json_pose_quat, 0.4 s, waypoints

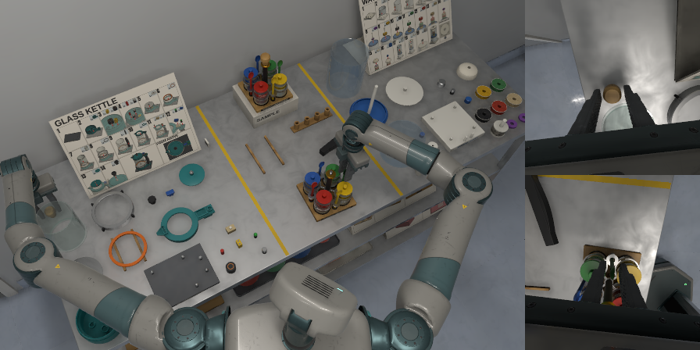R 656 -192 889, 0 0 -100, -91 -42 0, 25. L 560 778 811, 0 -1 -100, 48 -88 1, 44. Base. Camera -190 73 2291, 51 0 -86, 0 -100 0
{"right": {"position": [0.656, -0.192, 0.889], "rotation": [0.000, -0.843, 0.538, 0.002], "gripper": 0.025}, "left": {"position": [0.560, 0.778, 0.811], "rotation": [0.003, 0.969, 0.248, -0.002], "gripper": 0.044}, "base": [0.000, 0.000, 0.000]}

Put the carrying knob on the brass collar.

{"right": {"position": [0.656, -0.193, 0.922], "rotation": [0.003, -0.841, 0.541, 0.002]}, "left": {"position": [0.559, 0.778, 0.810], "gripper": 0.024}, "base": [0.000, 0.000, -0.001]}
